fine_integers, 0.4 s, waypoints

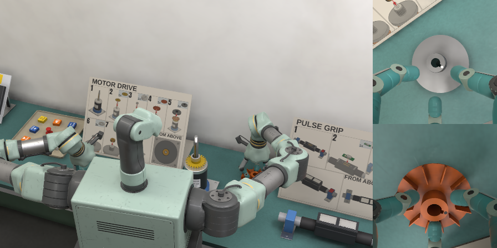R 606 -266 826, 0 0 -100, 46 -89 0, 43, tips 0 -30 147, 26 15 146, -26 15 146. L 445 308 911, 50 -9 -86, -14 -99 2, 44, tips 0 30 146, 26 -15 146, -26 -15 146. Base. Camera -916 -349 2258, 76 17 -62, 22 -98 -1
60605,-26608,82610,-30520,-7435,-63,4333,0,-2958,14652,2560,1496,14625,-2579,1488,14631,44525,30819,91129,29733,-2061,8037,4357,0,3003,14644,2570,-1491,14645,-2574,-1465,14640,0,0,0

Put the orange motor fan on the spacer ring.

60553,-26632,82599,-30517,-7435,-61,2885,0,-2009,14652,1810,1046,14625,-1829,1038,14631,44524,30800,91123,29733,-2062,8032,4370,0,3013,14643,2517,-1432,14637,-2542,-1453,14632,6,-14,-3
